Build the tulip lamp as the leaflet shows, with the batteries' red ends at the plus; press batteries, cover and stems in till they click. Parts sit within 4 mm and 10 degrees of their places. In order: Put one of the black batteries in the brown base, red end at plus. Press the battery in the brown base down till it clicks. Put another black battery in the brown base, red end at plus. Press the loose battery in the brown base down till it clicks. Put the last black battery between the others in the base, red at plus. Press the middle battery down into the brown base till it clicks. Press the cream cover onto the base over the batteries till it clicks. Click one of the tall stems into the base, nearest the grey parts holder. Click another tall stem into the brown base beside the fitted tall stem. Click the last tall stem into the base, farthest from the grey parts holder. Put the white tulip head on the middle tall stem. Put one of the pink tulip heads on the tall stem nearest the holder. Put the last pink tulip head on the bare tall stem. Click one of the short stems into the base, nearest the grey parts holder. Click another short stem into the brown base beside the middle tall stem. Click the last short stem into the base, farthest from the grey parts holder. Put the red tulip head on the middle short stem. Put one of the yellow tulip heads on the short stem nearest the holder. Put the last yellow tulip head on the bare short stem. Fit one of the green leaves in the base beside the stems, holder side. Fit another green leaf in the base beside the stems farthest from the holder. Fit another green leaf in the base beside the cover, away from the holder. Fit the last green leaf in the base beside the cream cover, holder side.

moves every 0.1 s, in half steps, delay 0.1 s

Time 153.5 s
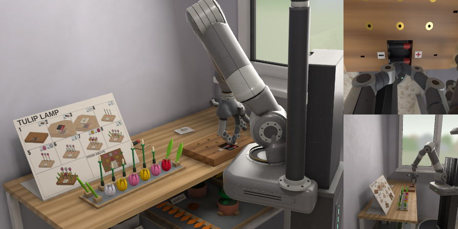C519 R548684695504600504574494566000t500490675i530610668m500509678r470611668e523551620

hold
hold
R502508499
R500518500
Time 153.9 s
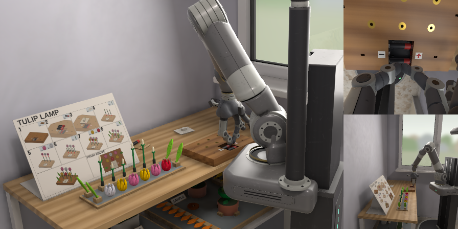C519 R548684695504600504574494567000t500490675i530610668m500510678r470611668e523551620

R500522500
R500520500
R500520500
R502524499t500505498m500491496
